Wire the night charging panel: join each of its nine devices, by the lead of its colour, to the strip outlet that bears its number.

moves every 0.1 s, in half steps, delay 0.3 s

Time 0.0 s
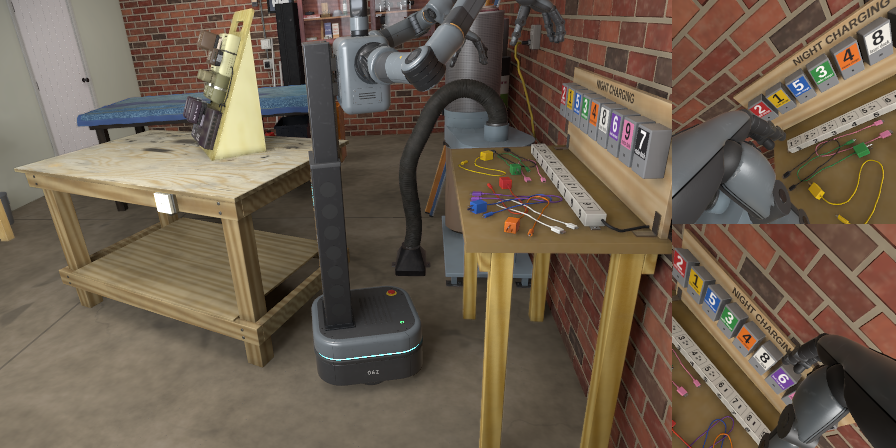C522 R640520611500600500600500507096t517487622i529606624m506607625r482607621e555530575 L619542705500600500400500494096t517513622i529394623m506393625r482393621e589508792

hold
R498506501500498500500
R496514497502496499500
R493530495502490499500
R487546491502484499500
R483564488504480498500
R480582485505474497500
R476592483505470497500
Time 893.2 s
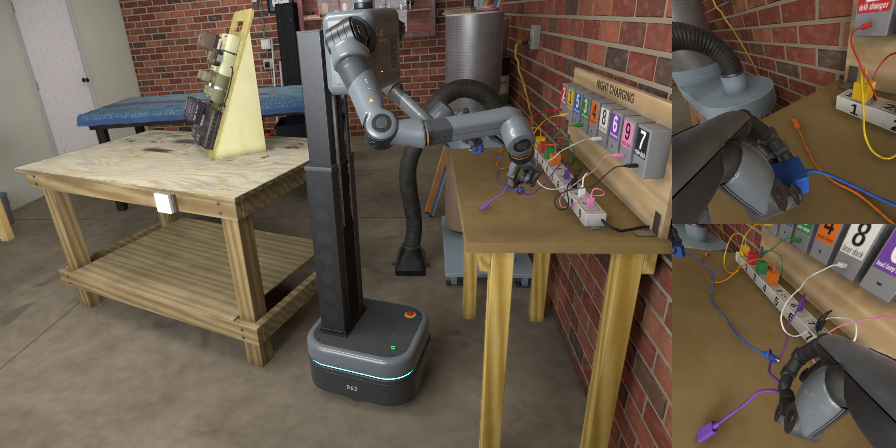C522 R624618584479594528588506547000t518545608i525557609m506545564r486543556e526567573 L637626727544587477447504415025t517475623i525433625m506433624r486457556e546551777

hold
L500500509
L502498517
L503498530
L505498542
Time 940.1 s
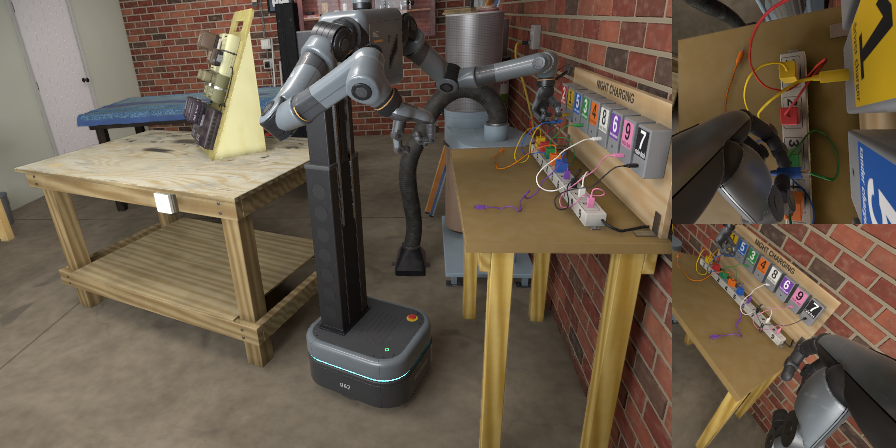C522 R542570526511598513597486521020t517521608i526571609m506544574r487540566e459555574 L696599687525573437533432435000t516466608i525445609m506455563r486458556e609558735

L520500499499500494500
L530500497498498492500
L534502497499498489500
L531502496
L524502495500500496500
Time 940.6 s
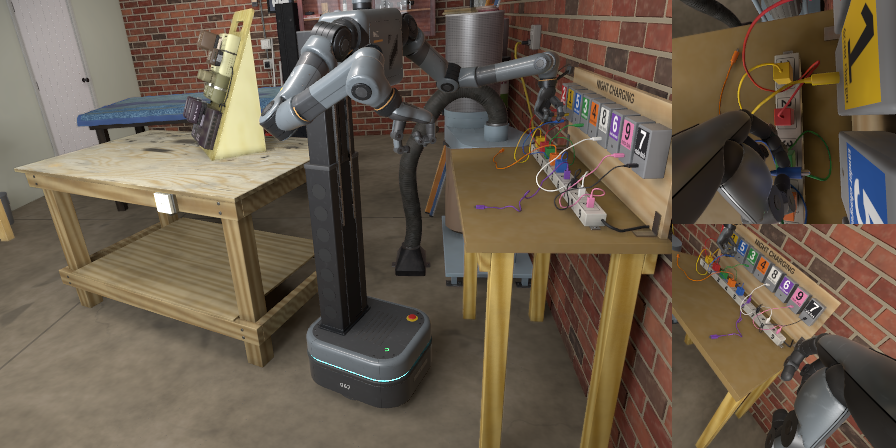C522 R542570526511598513597486521020t517521608i526571609m506544574r487540566e459555574 L699599687529572436531430436000t516466608i525445609m506455563r486458556e609558734

L518498496
L511498499
L507498501
L505496502
L504496503
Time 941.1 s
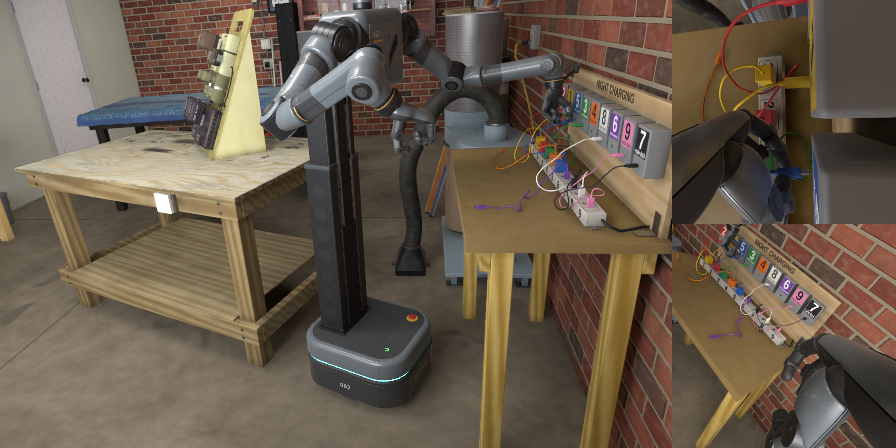C522 R542570526511598513597486521020t517521608i526571609m506544574r487540566e459555574 L706600686532570436528429436000t516466608i525445609m506455563r486458556e613556731

L504496503
L505498502t503494497i500507496
Lt503492497i499508496
Lt503491496i499509495
Lt503490495i499510494
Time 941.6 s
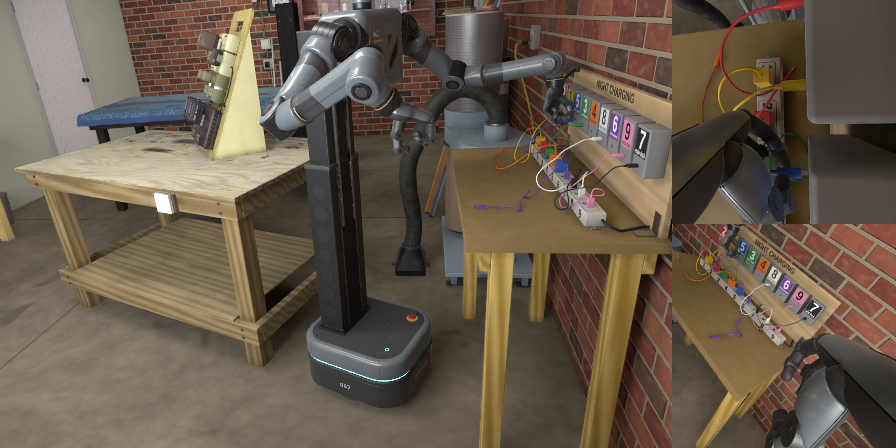C522 R542570526511598513597486521020t517521608i526571609m506544574r487540566e459555574 L707599686532570436528429436000t516466608i525445609m506455563r486458556e613555730

Lt503489495i499511493
hold
L504498500t505483491i499516489m500500501r500500501
L506496499t506479488i499520485
L508496498t506479488
L510496497t506478487i498521485
L510494497m500500499r500500499
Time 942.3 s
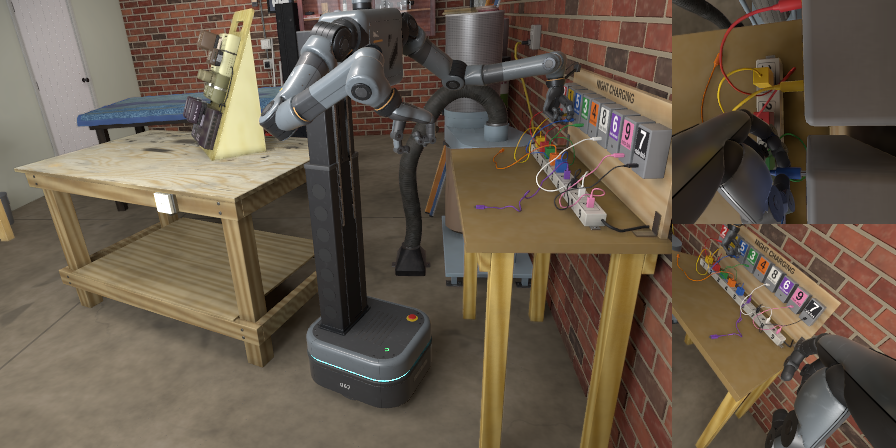C522 R542570526511598513597486521020t517521608i526571609m506544574r487540566e459555574 L707599686532570436528429436000t515465607i525445609m506455563r486457556e614555730

hold
hold
L505494497499500498500
Lt507479487i498522483
hold
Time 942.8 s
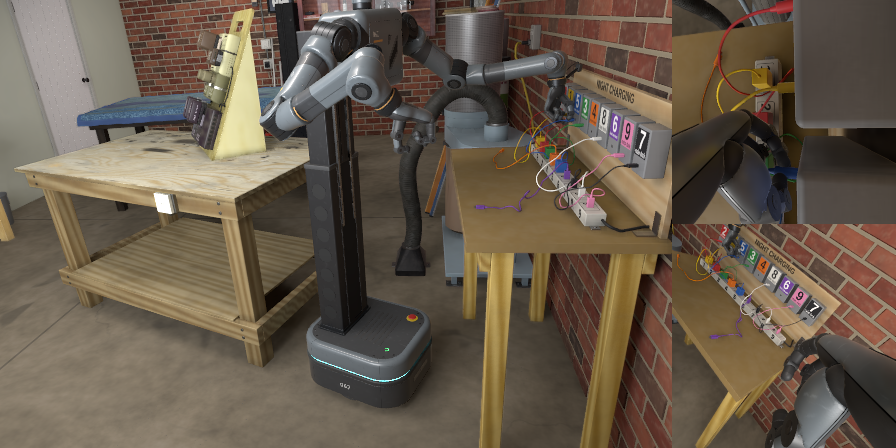C522 R542570526511598513597486521020t517521608i526571609m506544574r487540566e459555574 L708599686532570437529429436000t513463607i525445609m506455563r486457556e615554729

L507494497
L508492494
L510490493
L511490490e510488497
hold
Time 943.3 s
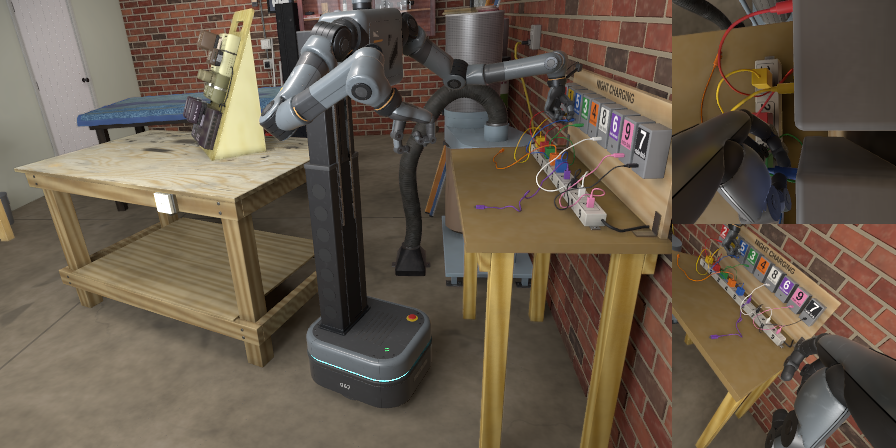C522 R542570526511598513597486521020t517521608i526571609m506544574r487540566e459555574 L709599686532570437529429436000t513462607i525445610m506455563r486458556e615554729

hold
L509492491
hold
hold
hold
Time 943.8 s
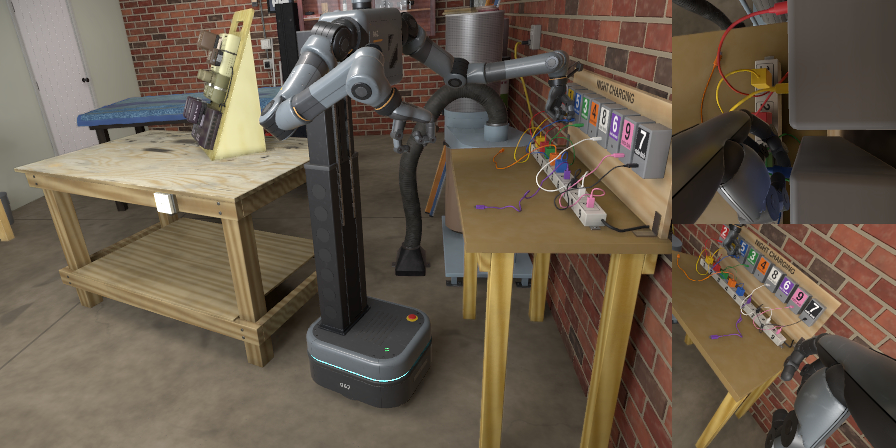C522 R542570526511598513597486521020t517521608i526571609m506544574r487540566e459555574 L709598686532570437529429436000t512461607i525445610m506455563r486458556e616553729

L513490489
R501502497 L516490488
hold
hold
L507490492
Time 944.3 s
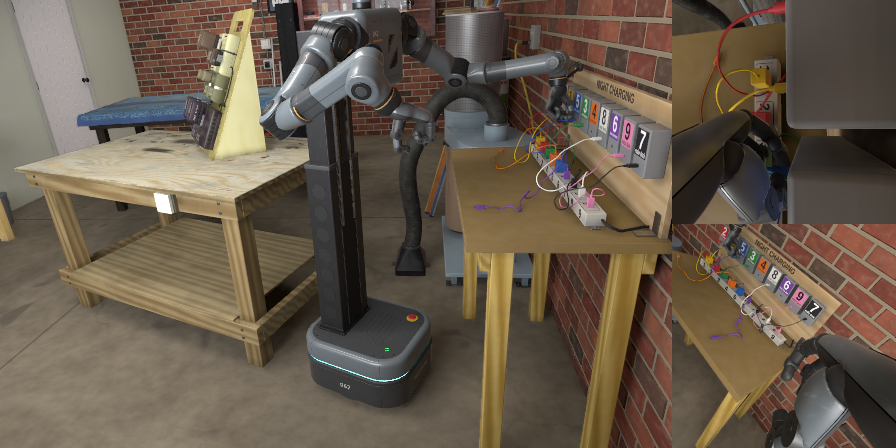C522 R542570526511598513597486521020t517521608i526571609m506544574r487540566e459555574 L709598686532570437530429436000t511461606i525445610m506455563r486458556e616553729

hold
hold
L505492493498500496500
L504494494499498494500
L500498496500496491500
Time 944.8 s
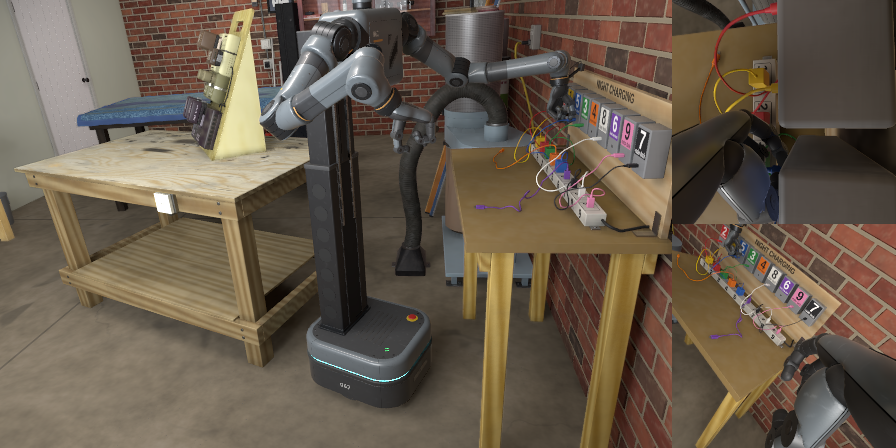C522 R542570526511598513597486521020t517521608i526571609m506544574r487540566e459555574 L710598686532570437530429436000t511461606i525445610m506455563r486458556e616552728

L499500498500494491500
L497500499498494492500
R500500500 L497502499499496494500
hold
hold
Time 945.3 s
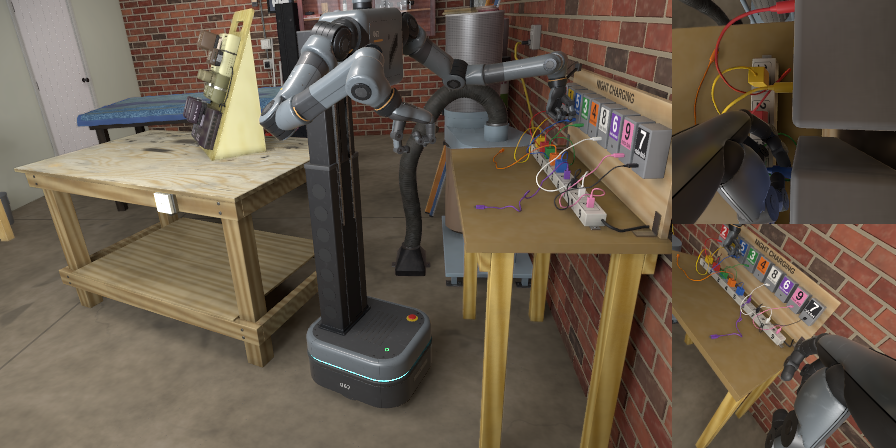C522 R542570526511598513597486520020t517521608i526571609m506544574r487540566e459555574 L710598686538568438529427438000t511461606i525445610m506455563r486458556e614554730

R502500499 L498500501
hold
R497500499 L497500499
Lt508487492i499515488m500501503r500500503
Lt506500498i500501496m500502507r500501505
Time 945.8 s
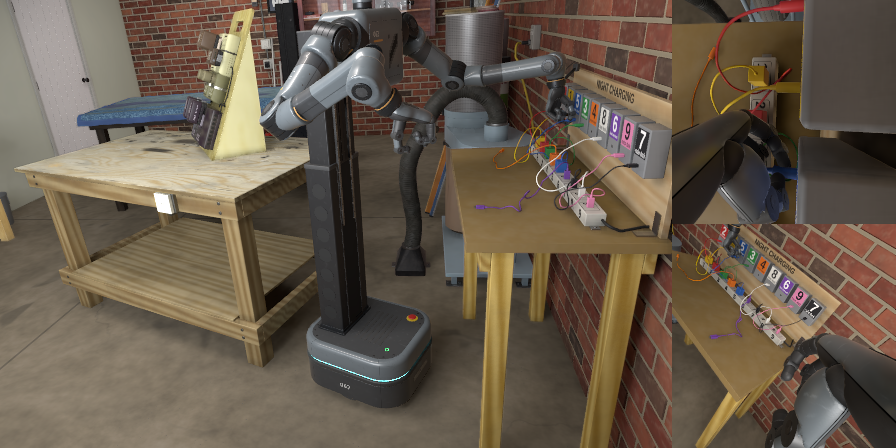C522 R543570526511598513597486521020t517521608i526571609m506544574r487540566e459555574 L710599686540567438528427438000t512462607i525445610m506455563r486458556e613555730

Lt504510502i501490499m500501507r500504508
Lt504511501i501488500m500501508r500502508
Lt504511502i501488501m500500506r500500508
Lt502506500i500495500r500499504
Lt501501500i500499500r500500501
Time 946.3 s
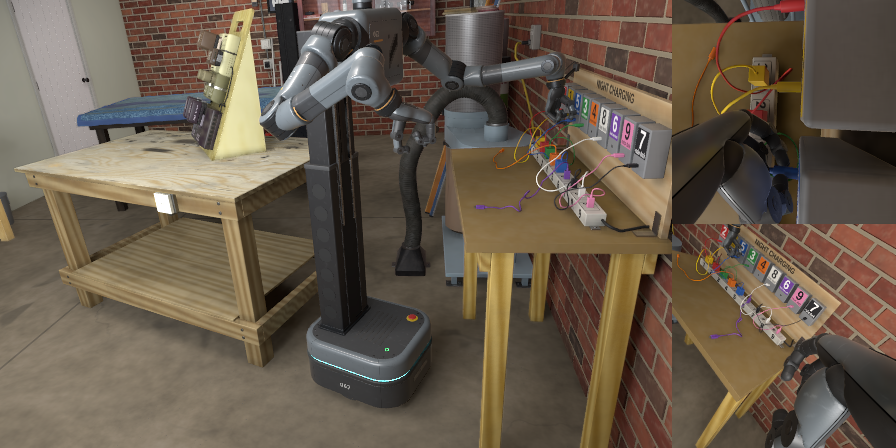C522 R542570526511598513597486521020t517521608i526571609m506544574r487540566e459555574 L710599686540568438528427438002t515467607i525441608m506456570r487460562e613555731

Li500501500r500500499
Li500501500
Lt500499500i500501500
L497498504
L492494506
L482488513
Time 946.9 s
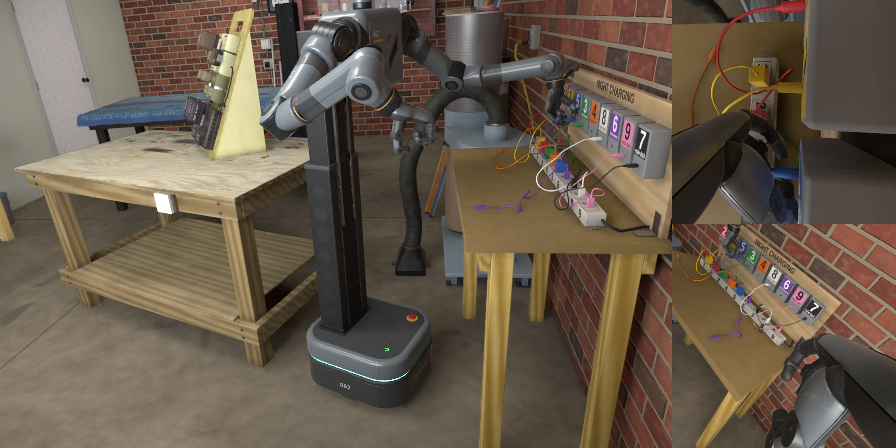C522 R542570526511598513597486521020t517521608i526571609m506544574r487540566e459555574 L710599686541567438528427438012t517474608i526433609m506457575r487460567e613555731

L476484518
L473480522
L474482519
L480486514
L488492508
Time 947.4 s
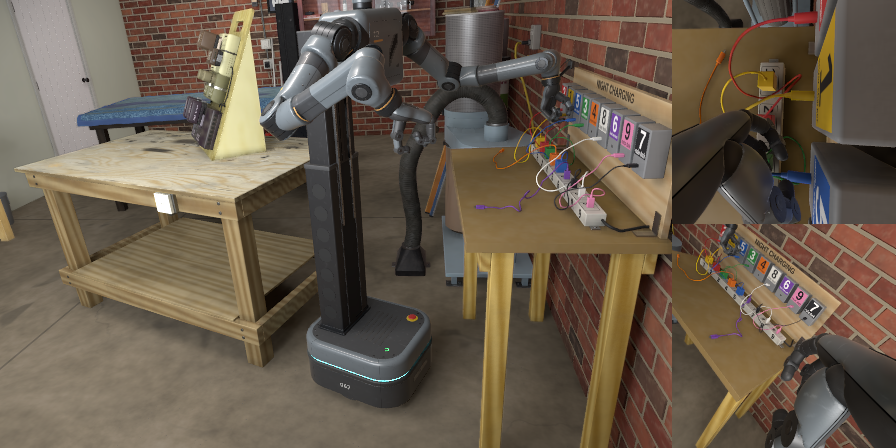C522 R542570526511598514597486521020t517521608i526571609m506544574r487540566e459555574 L705595690541567438528427438011t517473608i526434609m506457575r487460567e609557736

R502500499 L495496504
hold
hold
hold
L492500502
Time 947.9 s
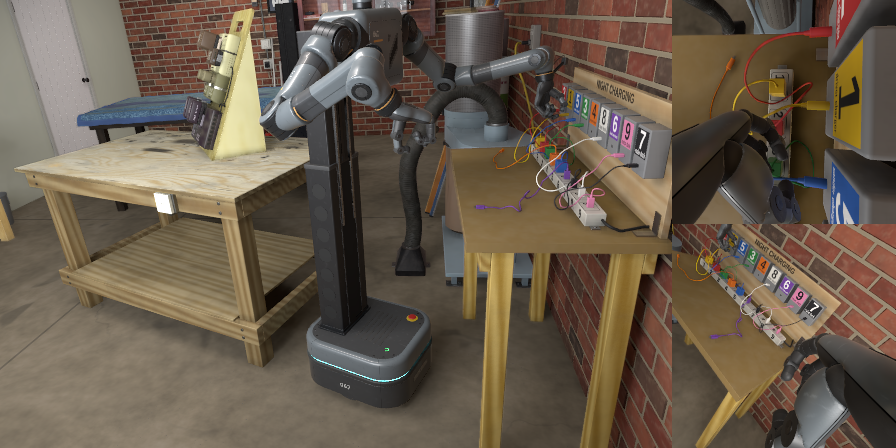C522 R542570526511598514597486521020t517521608i526571609m506544574r487540566e459555574 L702593692541567438528427438011t517473608i526434609m506457575r487460567e607557739

L482498504500504500500
L470498506499506498500
L458496509499510498500
L446494517498516496500e457506545
L440492522499524494500e449502556
L439490530498534492500
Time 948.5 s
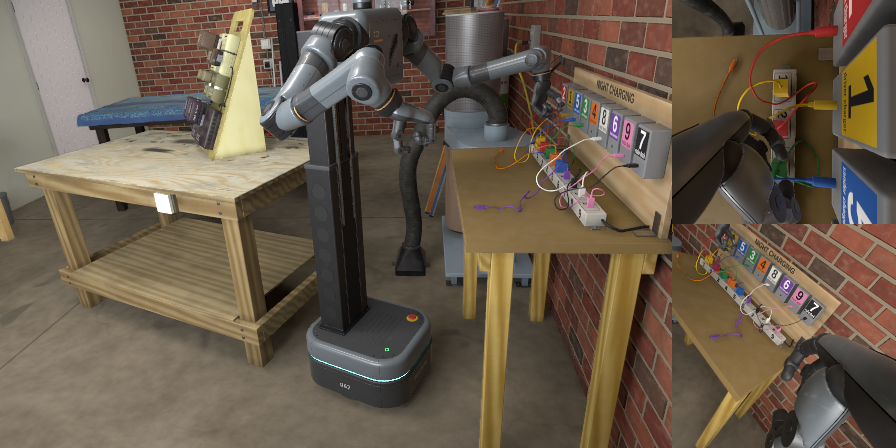C522 R542570525511598514597486521020t517521608i526571609m506544574r487540566e459555574 L697593693539567437525426437011t517473608i526434609m506457575r487460567e602559743

L441488535500542491500
L448488540501548488500
L456486543500554487500
L459484544499556485500
L460484546500558482500
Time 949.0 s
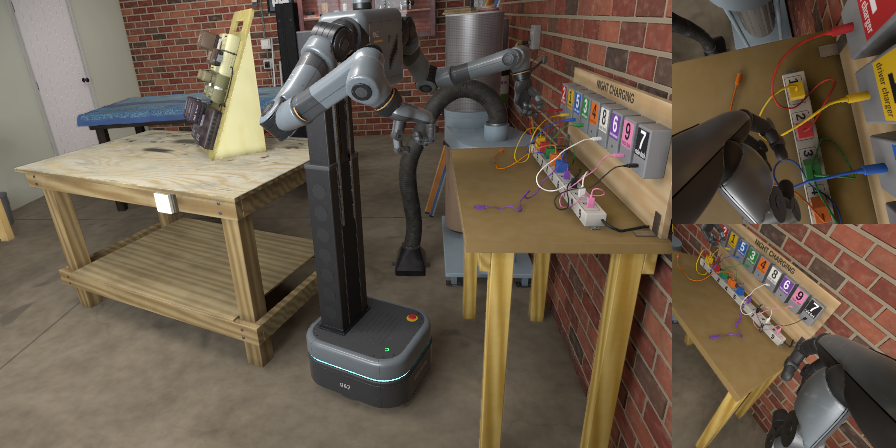C522 R542570526511598514597486521020t517521608i526571609m506544574r487540566e459555574 L680590700524565428500425434011t517473608i526434609m506457575r487460567e587558758

L458484547501558479500
L458484547501558479500
L459484544503558479500
L459484544504556476500
L458484542504556476500
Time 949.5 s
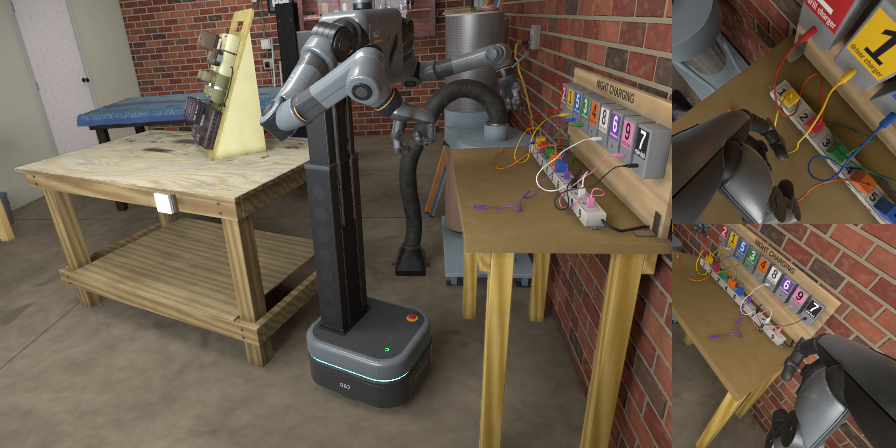C522 R542570526511598514597486521020t517521608i526571609m506544574r487540566e459555574 L669586711498564423459429443011t517473608i526434609m506457575r487460567e575554767

L456484543503556474500
L456482541505556473500
L456482541505554473500
L456482543506554471500
L456482543505554469500
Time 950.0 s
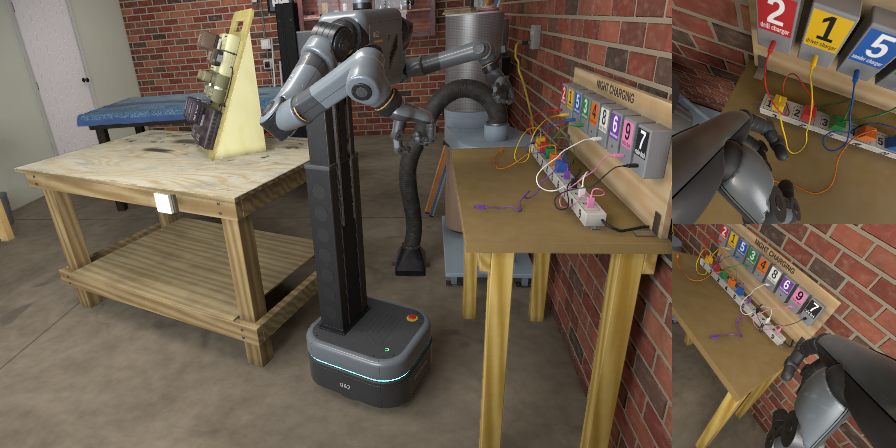C522 R542570526511598514597486521020t517521608i526571609m506544574r487540566e459555574 L657582723474570433421445473011t517473608i526434609m506457575r487460567e562550772

L454482542507552468500
L453482541507552468500
L453482541508552467500
L454484542508550467500
L452484543508548465500
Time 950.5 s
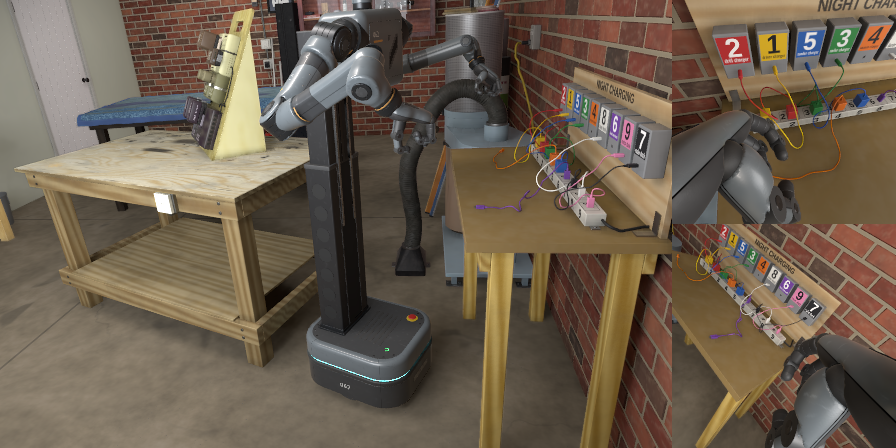C522 R542570526511598514597486521020t517521608i526571609m506544574r487540566e459555574 L643577737469583455405474519011t517473608i526434609m506457575r487460567e546548773

L452482543508548465500
L451482541509546464500
L455484540508542465500
L463488533506536471500
L470492526507530477500
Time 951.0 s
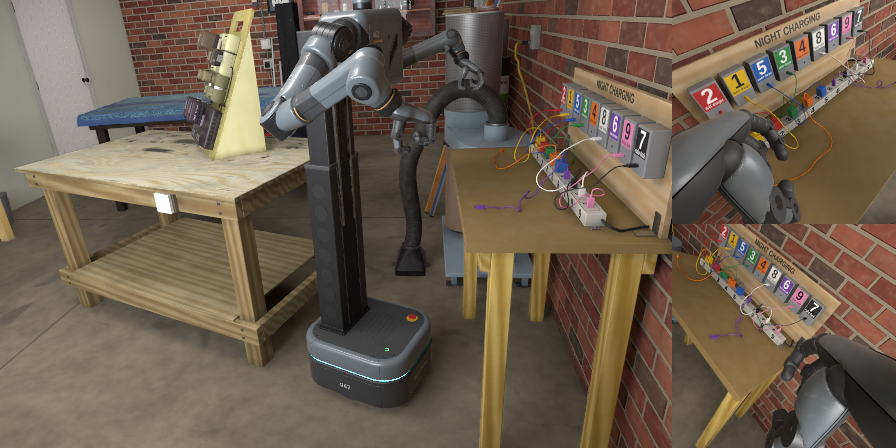C522 R542570526511598514597486521020t517521608i526571609m506544574r487540566e459555574 L632573748480594472417499555011t517473608i526434609m506457575r487460567e536548771

L480494519506520484500
L488496512503512492500
L495498504501506497500
L498500501
L500500500500500500500
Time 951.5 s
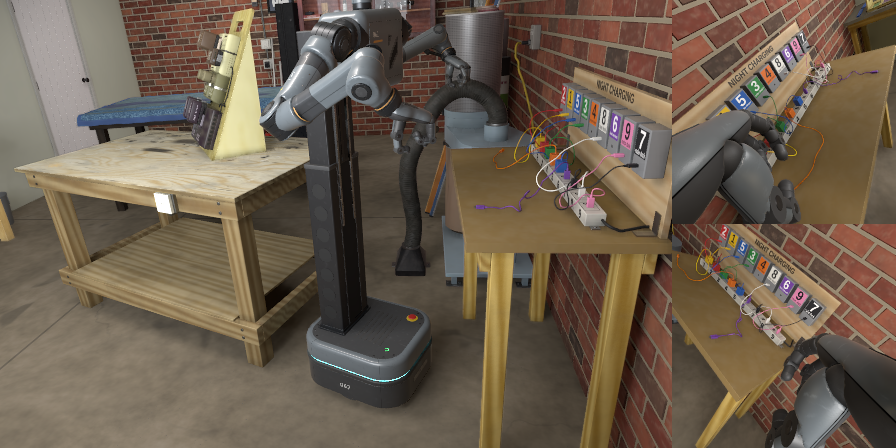C522 R542570526511598513597486521020t517521608i526571609m506544574r487540566e459555574 L623570757499598482439514578011t517473608i526434609m506457575r487460567e528549767

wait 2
B500500506
B500500516
B500500529
R503500501 L499502503 B500500541
B500500551
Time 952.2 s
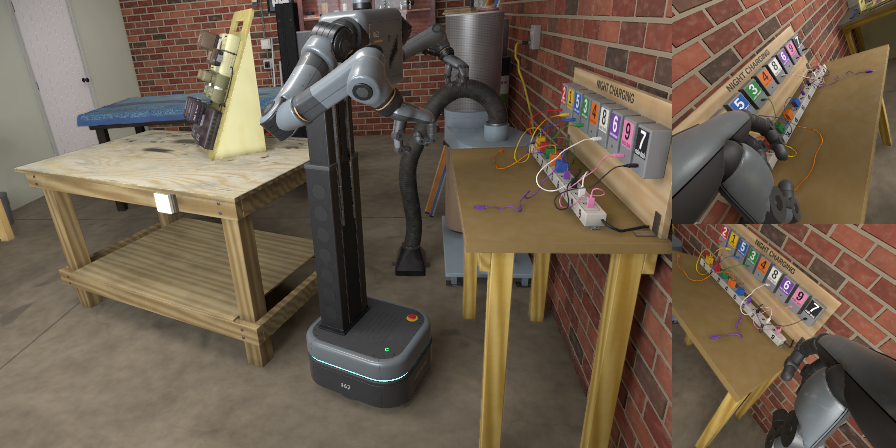C522 R545570526511598514596486522020t517521608i526571609m506544574r487540566e461555573 L621570759500598483440514578011t517473608i526434609m506457575r487460567e527549767

L499500503 B500500559
R501498502 B500500566
L498500501500498500500 B500500571
R501500502 B500500576
B500500578
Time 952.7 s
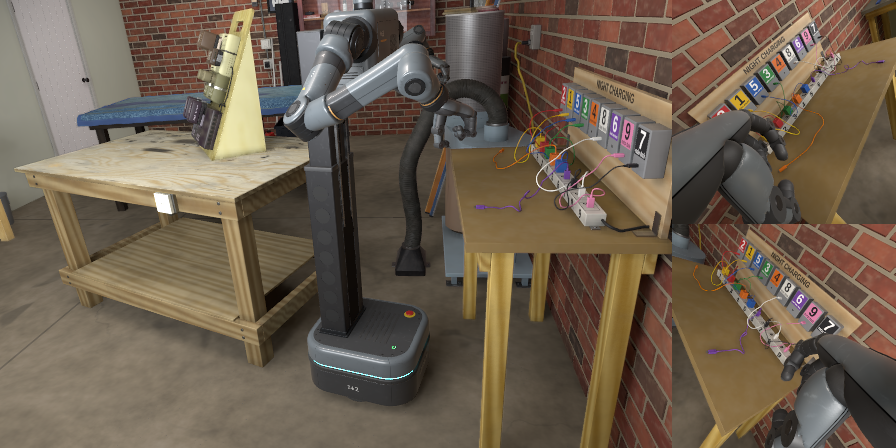C522 R569570534509598515591486538020t517521608i526571609m506544574r487540566e476555566 L605570776503598483427514567011t517473608i526434609m506457575r487460567e513549768

B500500579
B500500578
B500500576
B500500571
B500500564
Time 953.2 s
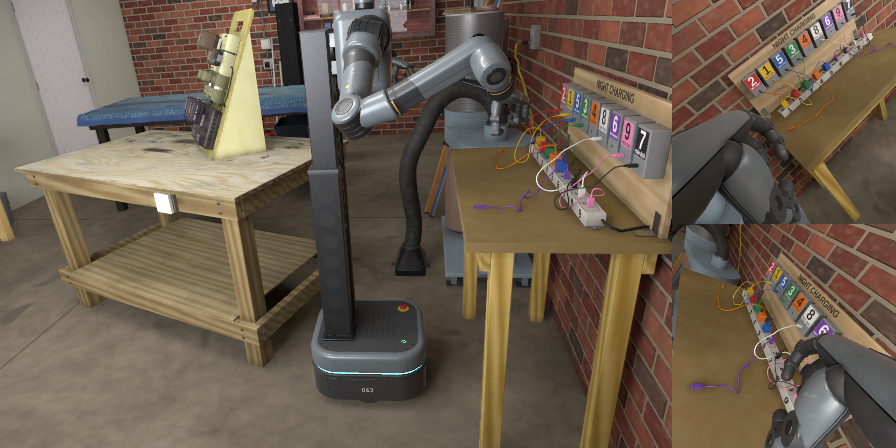C522 R610570558503598517575486565020t517521608i526571609m506544574r487540566e514555560 L568570799508598485410514540011t517473608i526434609m506457575r487460567e481549762

B500500555
B500500546
R499500498 B500500536
L502500499 B500500526
R499500498 B500500514
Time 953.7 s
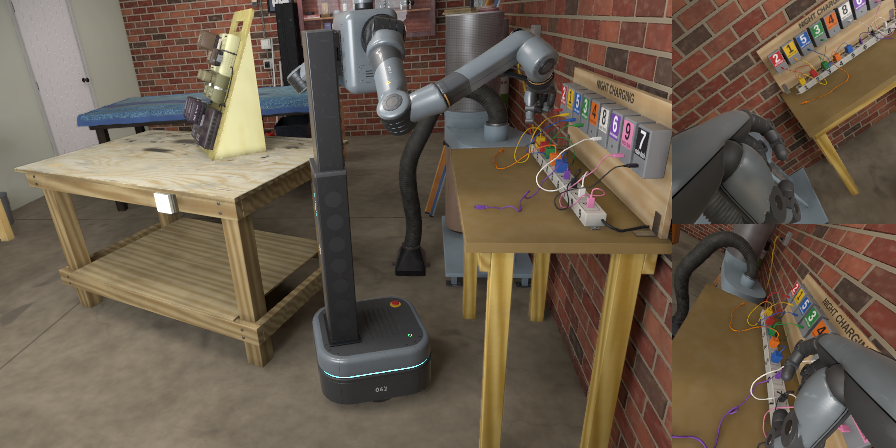C522 R634570584499598518558486580020t517521608i526571609m506544574r487540566e540555563 L538570809512598487403514518011t517473608i526434609m506457575r487460567e462549752

R498500496 L504498498500502500500
L502498499
L500500500
hold
hold
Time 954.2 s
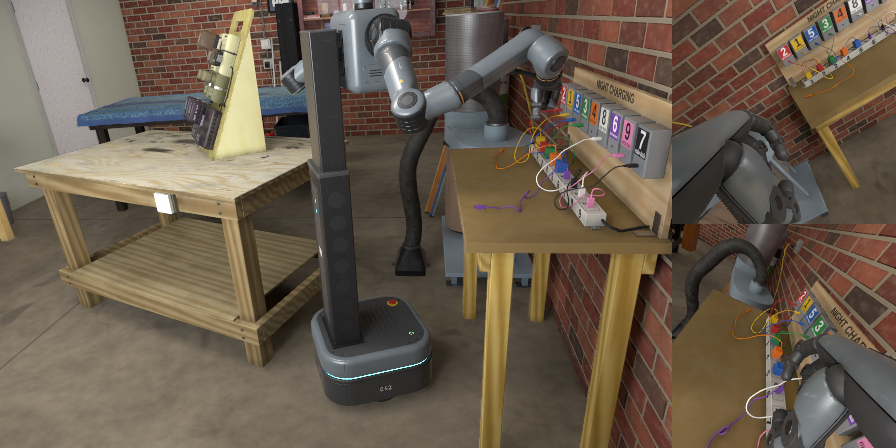C522 R638570589498598518554486583020t517521608i526571609m506544574r487540566e545555564 L531570810512598488402514514011t517473608i526434609m506457575r487460567e458549750

hold
R496508500501500502500t500505500i499495500
R488518499500500504500
R479532499499502507500
R470546501500502509500t500499500i500499500
R459564502500502513500t501504499i500495498m500499499r500500499
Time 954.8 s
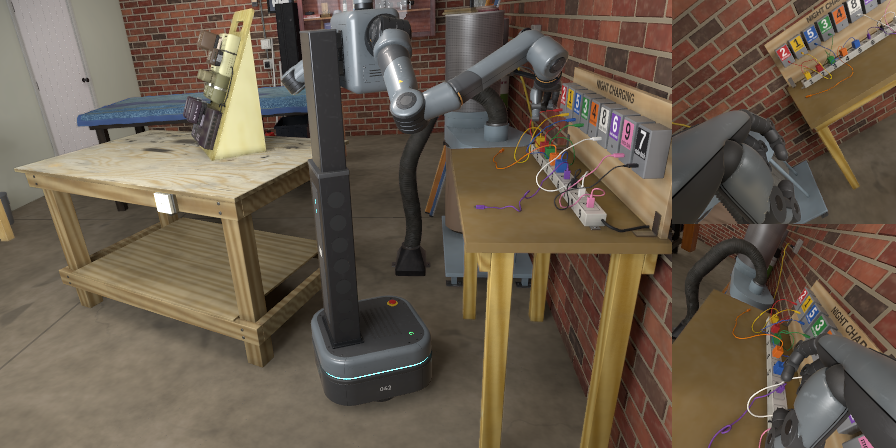C522 R637572589497598518554487583015t517524608i526567609m506544574r487540566e544556565 L531570810512598488402514514011t517473608i526434609m506457575r487460567e458549750

R452576501500502518500t500499500i500499500m500500501r500500501
R446584499501502520500t500502499i500497499m500499500r500500501
R445588500501502520500t499500500i500502501m500500501r500500501
R445588500501502520500i500502501
R445588500501502520500t500500501
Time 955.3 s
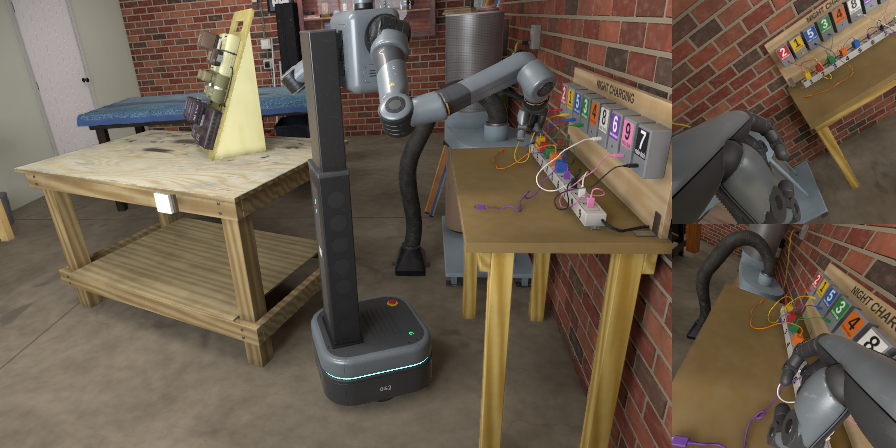C522 R627587589486597518557493582011t518527607i526564608m506544574r487540566e537558566 L531570810512598488402514514011t517473608i526434609m506457575r487460567e458549750

R447588501500504518500
R453586503499504516500
R463578507498502514500
R473570509499500512500
R485558510499500507500
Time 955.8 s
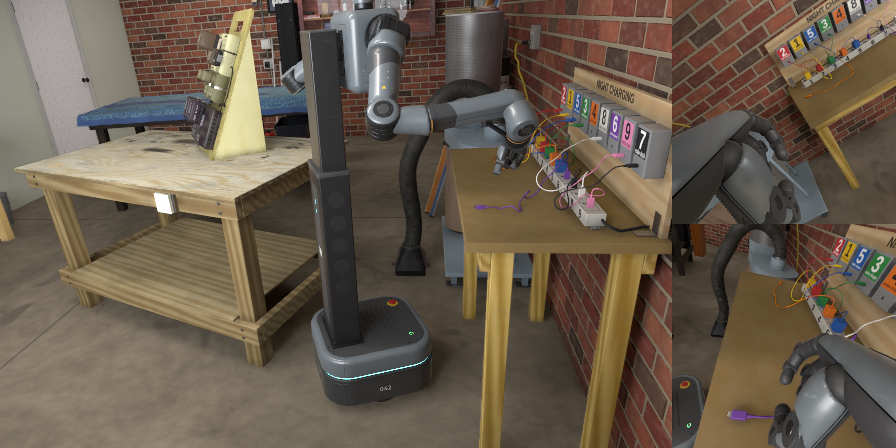C522 R611611589469593519560503580011t517527608i526566609m506544575r487540567e527560570 L531570810512598488402514514011t517473608i526434609m506457575r487460567e458549750

R494546510500500504500
R500528509
R501516506
hold
R498502501
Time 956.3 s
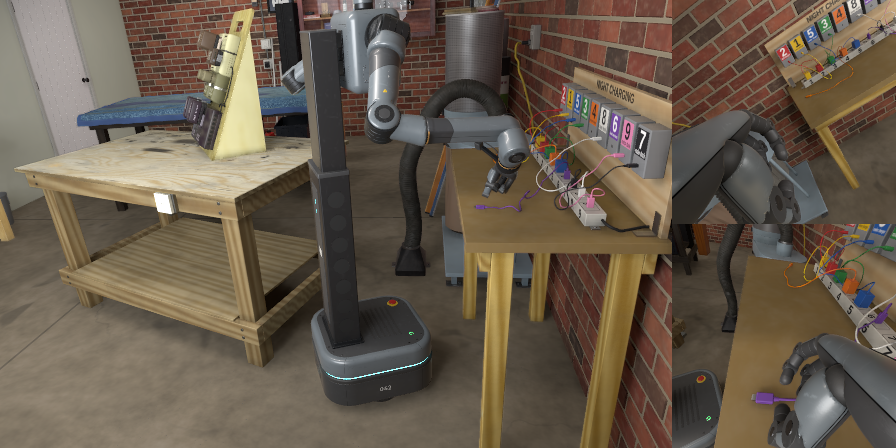C522 R606628592462590519560508580011t517527608i526566609m506544575r487540567e527563573 L531570810512598488402514514011t517473608i526434609m506457575r487460567e458549750

R500500500
hold
hold
hold
R502506504
R501516506
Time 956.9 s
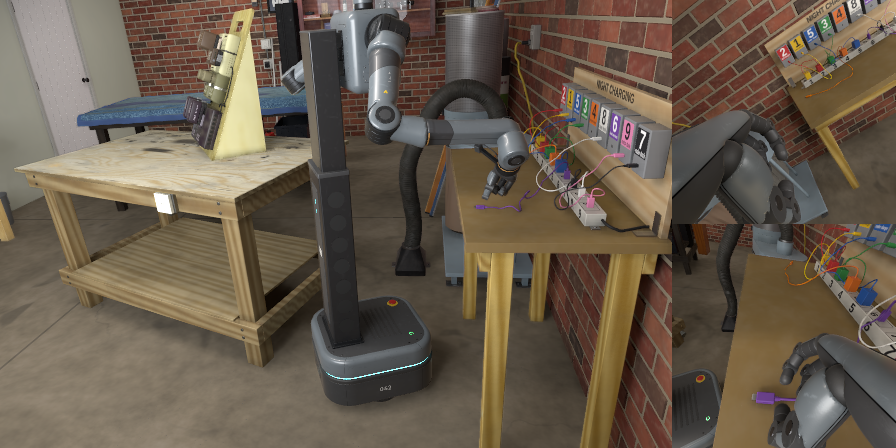C522 R606629592462591519560508580011t517527608i526566609m506544575r487540567e527563573 L531570810512598488402514514011t517473608i526434609m506457575r487460567e458549750

R503526512
R505534515500502500500
R504534513
R503530507
R502524504
R500518500
